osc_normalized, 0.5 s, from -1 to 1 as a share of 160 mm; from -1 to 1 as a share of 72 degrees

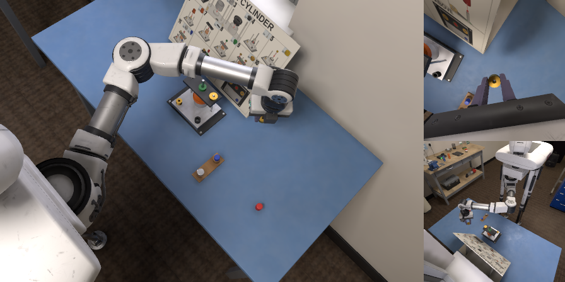R 783 -116 123, 9 8 -99, 71 -70 1, 25. Base. Camera 304 -289 1021, 32 23 -92, 72 -69 8

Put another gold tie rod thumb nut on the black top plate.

[-0.168, 0.701, 0.234, -0.001, 0.002, 0.278, 0.65, 0.000, 0.000, 0.000]
